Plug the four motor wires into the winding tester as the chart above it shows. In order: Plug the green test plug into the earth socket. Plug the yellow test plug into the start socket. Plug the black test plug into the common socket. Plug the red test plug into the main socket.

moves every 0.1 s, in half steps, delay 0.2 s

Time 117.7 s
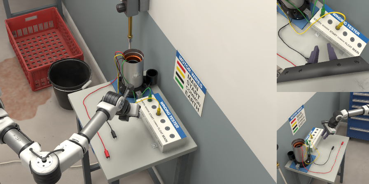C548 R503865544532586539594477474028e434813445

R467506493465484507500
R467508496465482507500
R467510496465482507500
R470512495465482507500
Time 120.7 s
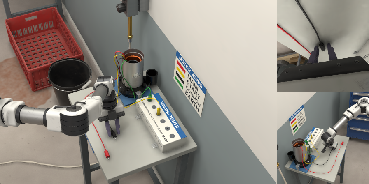C548 R484888536517588456593500536028e454797483

R500500500
hold
hold
hold
hold
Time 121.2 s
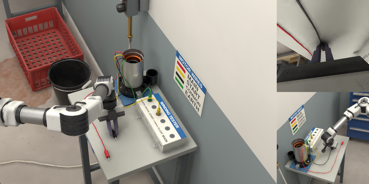C548 R484888536517588456593500536014e454797482

hold
R504476501503502500500
R509450502507504498500
R515440504518508497500
R520448507528514495500
R523456507534518494500
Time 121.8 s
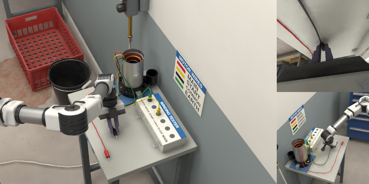C548 R485883537516589458594499534014e453794481

R526460506534518494500
R529462506534518494500
R530464507534518494500
R533468507535518493500
